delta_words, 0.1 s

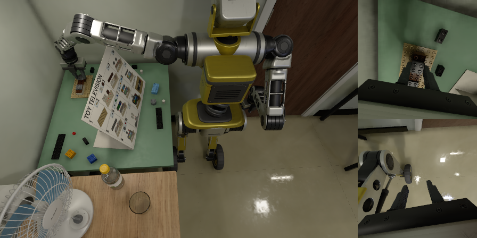R 471 1079 703, 0 100 0, 97 0 25, 48. L -509 868 774, -1 100 0, 100 1 8, 31. Base. Camera 1677, 3 86 51, 100 -4 0

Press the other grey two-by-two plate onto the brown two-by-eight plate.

R right 0 tipaway 0 L left 1 down 11 near 1 tipaway 0 close 30 B500500500
